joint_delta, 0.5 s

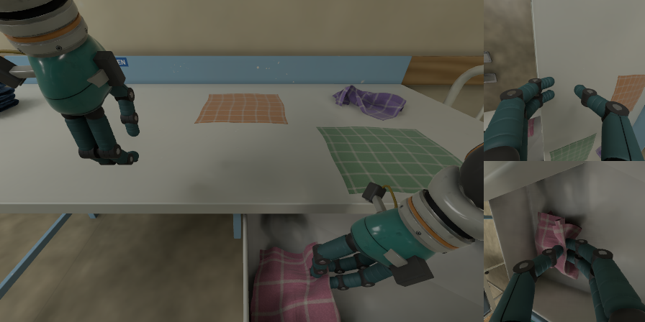R joints 83 56 -119 111 -136 17 16, 373 -123 738, 15 45 -88, -1 -89 -46, 0, tips 0 -10 147, 12 7 148, -12 7 149. L joints 109 57 -116 117 -114 51 92, 479 168 902, 39 0 -92, 92 0 39, 30, tips 0 24 146, 12 -23 147, -12 -23 147. Torso joints 484. Base. Head 0 34. Camera 197 0 1058, 83 0 -56, 0 -100 0

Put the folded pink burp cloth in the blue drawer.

R470504498473488479484500t500515493i500489495m500486494 L500500500500500500500501t500500500i500500500m500500500 E500499
